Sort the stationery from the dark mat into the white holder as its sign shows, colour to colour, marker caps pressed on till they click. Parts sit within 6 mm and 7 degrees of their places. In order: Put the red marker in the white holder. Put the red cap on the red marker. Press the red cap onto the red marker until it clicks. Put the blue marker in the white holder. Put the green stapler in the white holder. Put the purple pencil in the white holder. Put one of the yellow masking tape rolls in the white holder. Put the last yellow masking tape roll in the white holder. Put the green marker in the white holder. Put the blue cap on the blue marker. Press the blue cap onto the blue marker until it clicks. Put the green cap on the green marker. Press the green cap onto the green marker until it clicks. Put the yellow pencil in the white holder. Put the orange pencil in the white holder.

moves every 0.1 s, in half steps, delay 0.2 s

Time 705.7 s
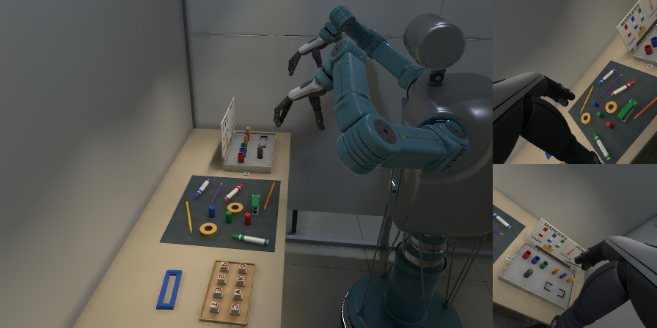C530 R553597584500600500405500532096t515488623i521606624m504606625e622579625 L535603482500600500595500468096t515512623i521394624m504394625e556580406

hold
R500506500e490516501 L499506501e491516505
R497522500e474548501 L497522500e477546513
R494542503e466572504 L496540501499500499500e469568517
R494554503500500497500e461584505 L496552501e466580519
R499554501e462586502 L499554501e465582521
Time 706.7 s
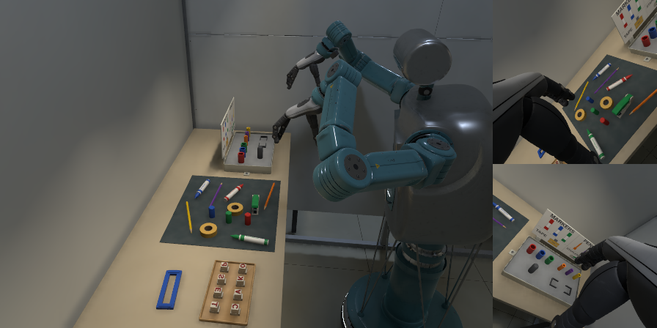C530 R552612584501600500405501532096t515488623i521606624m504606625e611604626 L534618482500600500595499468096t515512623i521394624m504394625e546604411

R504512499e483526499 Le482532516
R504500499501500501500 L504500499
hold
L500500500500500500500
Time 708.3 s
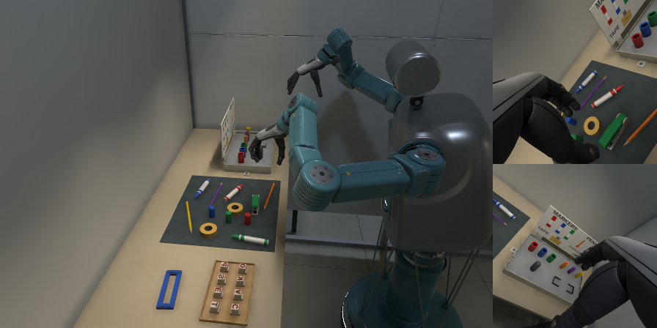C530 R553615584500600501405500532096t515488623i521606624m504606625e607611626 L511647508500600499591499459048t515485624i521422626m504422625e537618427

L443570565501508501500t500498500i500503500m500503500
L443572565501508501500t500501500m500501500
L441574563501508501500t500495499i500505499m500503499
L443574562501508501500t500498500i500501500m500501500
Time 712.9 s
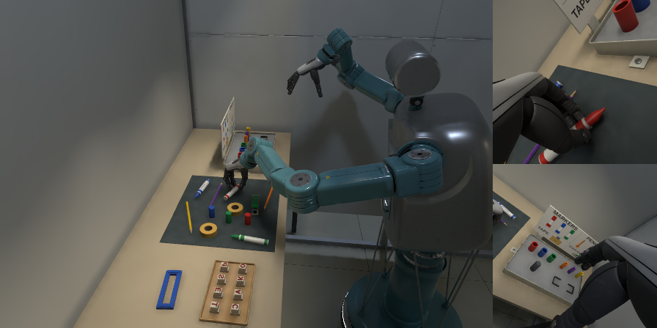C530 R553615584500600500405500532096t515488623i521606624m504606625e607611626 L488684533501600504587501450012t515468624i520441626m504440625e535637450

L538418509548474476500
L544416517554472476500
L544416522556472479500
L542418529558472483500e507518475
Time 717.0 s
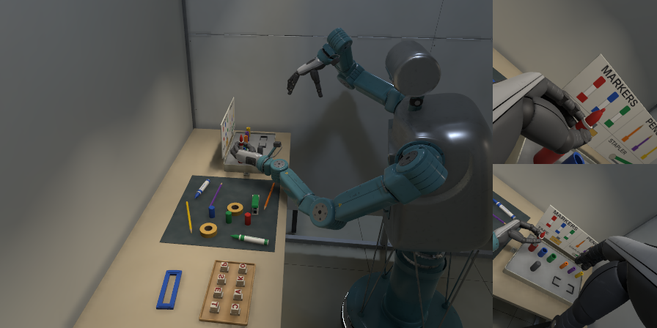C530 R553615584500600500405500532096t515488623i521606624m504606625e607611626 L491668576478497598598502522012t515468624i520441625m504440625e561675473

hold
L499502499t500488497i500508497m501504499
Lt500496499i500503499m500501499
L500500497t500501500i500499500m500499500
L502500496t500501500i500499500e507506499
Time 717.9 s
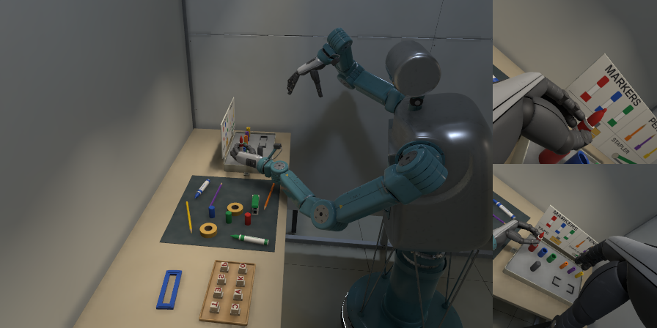C530 R553615584500600500405500532096t515488623i521606624m504606625e607611626 L491668574478497598598502522017t515470624i520438626m504438625e562676471

L518466433482500495500m500495500
L526452418472500493500e438456389
L532446407464504492500e433432380
L534442400459510494500e438414381
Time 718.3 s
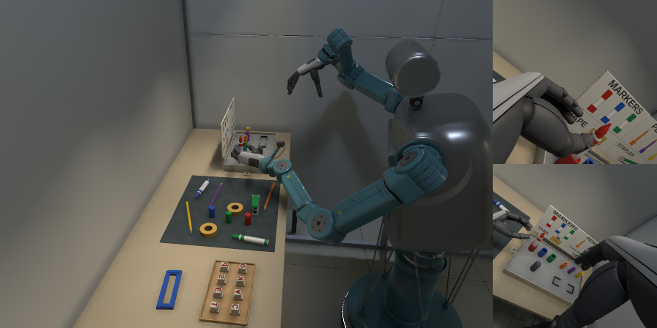C530 R553615584500600500405500532096t515488623i521606624m504606625e607611626 L495661560477509597597502523028t515475624i521432626m504431625e553673453

L534440397458520492500i501500500e448396380
L532438395458528495500e462382380
L531438397458530498500e481376386
L531436397458530498500
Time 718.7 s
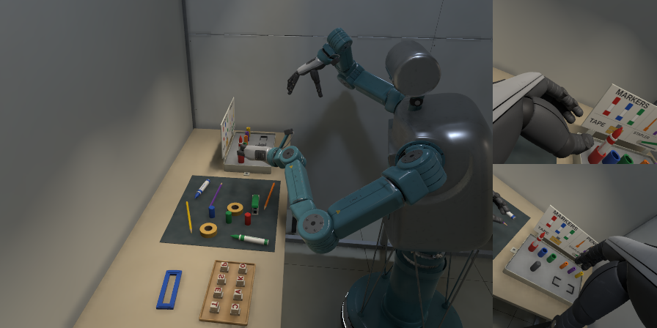C530 R553615584500600500405500532096t515488623i521606624m504606625e607611626 L503651539490538592599502510029t515475624i521431626m504431625e543653428

L532434398459530499500
L532434398462530502500
L532436398469530504500
L532438398480532502500
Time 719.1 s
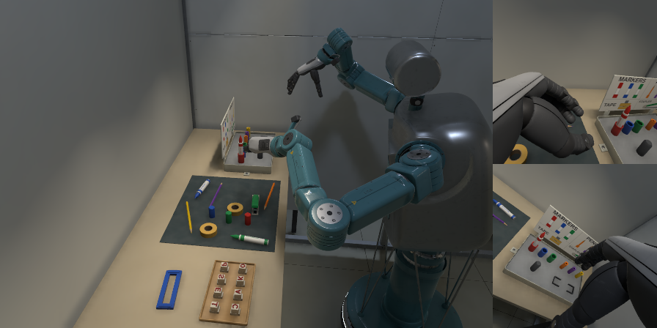C530 R553615584500600500405500532096t515488623i521606624m504606625e607611626 L511639517508564577599501489029t515475624i521431626m504431625e546631408

L529446409490528501500
L522454426499522501500
L511472455500514500500
hold
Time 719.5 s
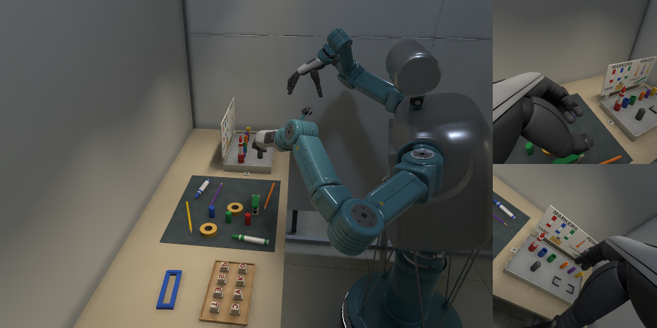C530 R553615584500600500405500532096t515488623i521606624m504606625e607611626 L518629498521571567595500470029t515475624i521431626m504431625e556623394

L499496499
hold
hold
hold
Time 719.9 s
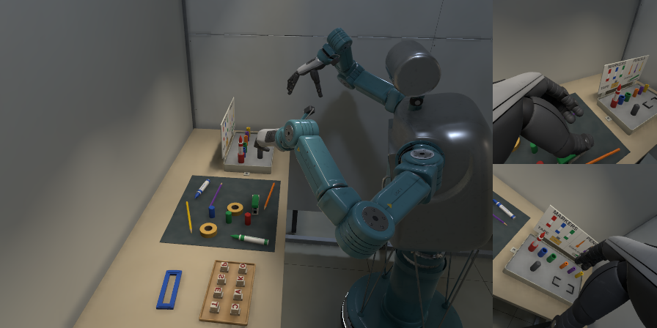C530 R553615584500600500405500532096t515488623i521606624m504606625e607611626 L519627495523571567594500467029t515475624i521431626m504431625e558623393

hold
B503505499
B508515498
B514525497
B519534496
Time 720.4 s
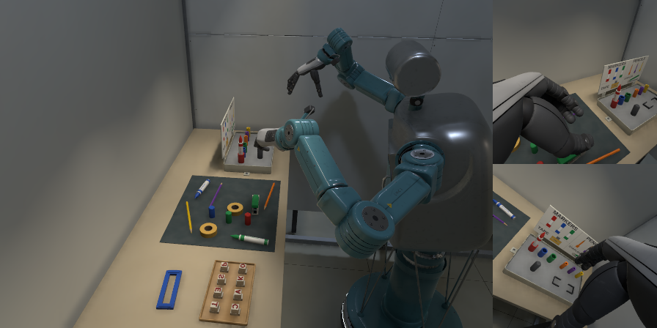C530 R551615583500600500405500532096t515488623i521606624m504606625e605611624 L517627494523571567594500467029t515475624i521431626m504431625e555622391

B523542495
B526548494
B529553493
B531556493
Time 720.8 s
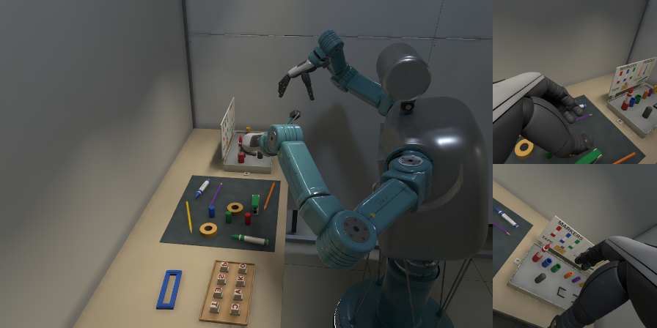C530 R537615570500600500406500533096t515488623i521606624m504606625e592611611 L502627482524571566594500466029t515475624i521431626m504431625e539623379

B531556493
B530554493
B529551494
B526547494
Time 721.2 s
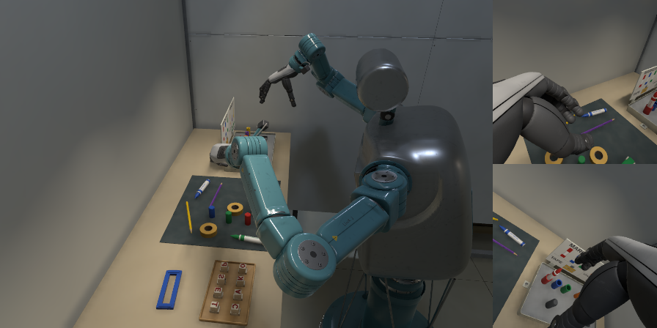C530 R520615555500600500406500535096t515488623i521606624m504606625e573611593 L483627468526571566593500464029t515475624i521431626m504431625e515623363

B522540495
B518532496
B513523497
B507513498
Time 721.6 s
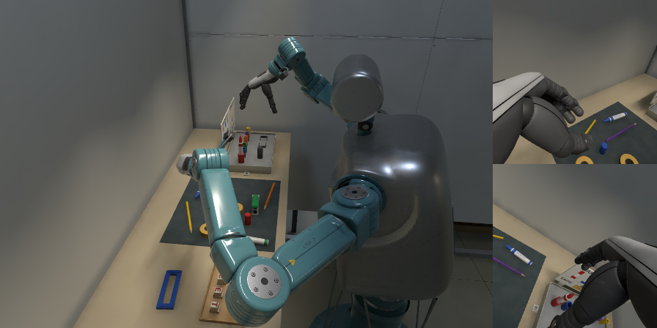C530 R504615542500600501407500537096t515488623i521606624m504606625e559611580 L465627456527571566593500462029t515475624i521431626m504431625e498623351

hold
hold
L501500501
hold
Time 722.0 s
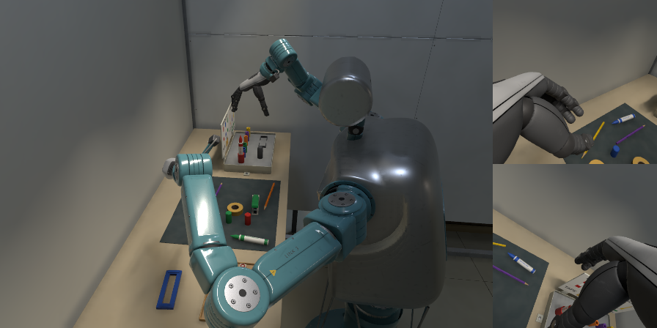C530 R501615540500600501407500537096t515488623i521606624m504606625e557611578 L461627453527571565592500462029t515475624i521431626m504431625e494623349

hold
hold
R499524474500486500500t500501501i500499501m500498500e511498506
R496550447500472500500t500507501i500493501m500493500e518494508
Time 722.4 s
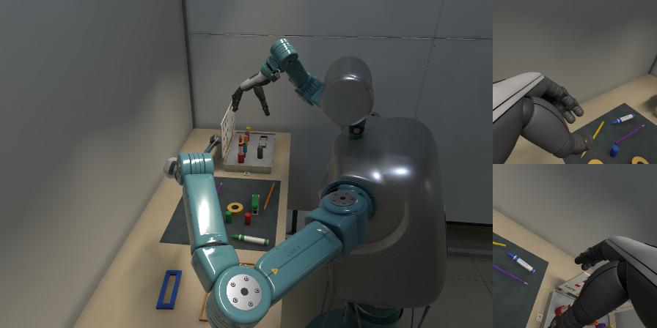C530 R501615540500600500407500537096t515488623i521606624m504606625e557611578 L461627453527571565592500462029t515475624i521431626m504431625e494623349

R496564433500466500500t500511501i500488501m500488500e518494508
R497566430500466500500t500515501i500486501m500488500e503506503
R497568430497464500500t500513500i500488500m500488500e489522497
R494570430497462500500t500512500i500489500m500488500
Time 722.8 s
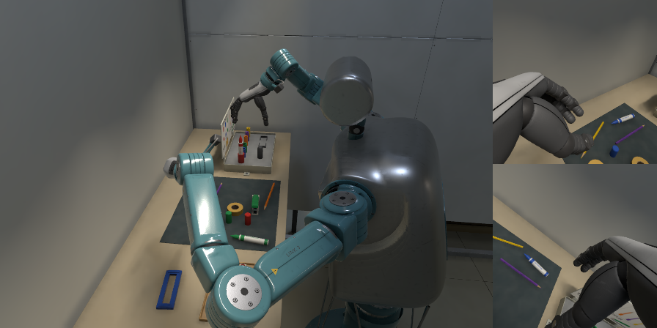C530 R500625529500600501402500519084t515497624i521595626m504597625e559610579 L461627453527571565592500462029t515475624i521431626m504431625e494623349

R495568432500464500500t500513500i500490500m500488500
R497568430500464500500t500513500i500489500m500488500
R497570430499464501500t500511500i500489500m500488500e471556486
R496570433499464501500t501511499i500492499m500496499
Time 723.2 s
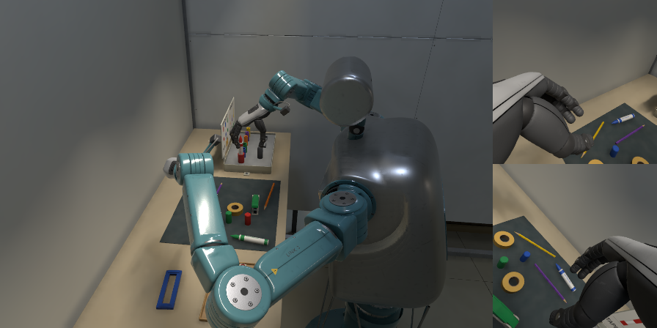C530 R499640514500600501400500493054t515513624i521581626m504582625e554618577 L461627453527571565592500462029t515475624i521431626m504431625e494623349

R495570435500464500500t500498500i500498500m500499500
R495570435499468499500t500499500i500498500m500499500
R496574433499480499500t501516496i500488497m500492498
R496576436t500501500i500499500m500498500
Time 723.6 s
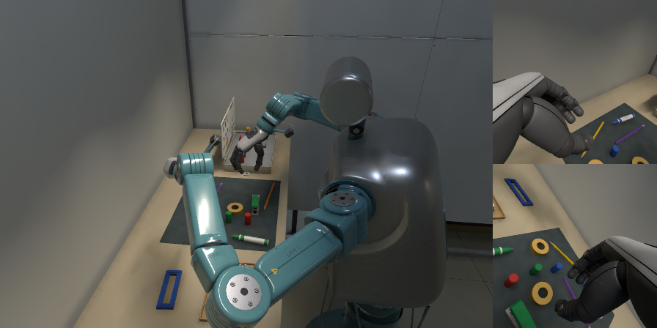C530 R499655500500600501406500467038t516521624i521573625m504575625e548629572 L461627453527571565592500462029t515475624i521431626m504431625e494623349

R497574443t500507499i500497499m500497500
R498568456t499492501i500507501m500502501
R500542476t499495501i500504501
hold
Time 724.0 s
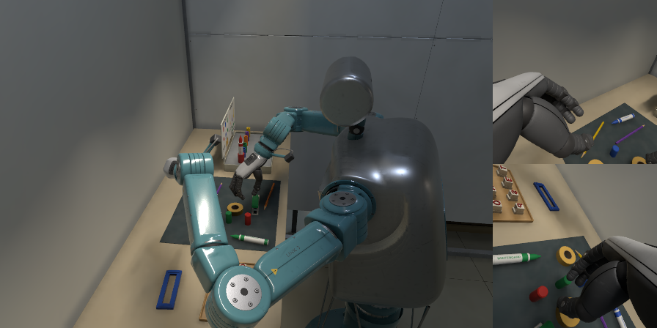C530 R498671487501600500408501461027t516527623i521568624m504571625e541639565 L461627453527571565592500462029t515475624i521431626m504431625e494623349

R500500500
Rt500499500
hold
R500512500
R499532499
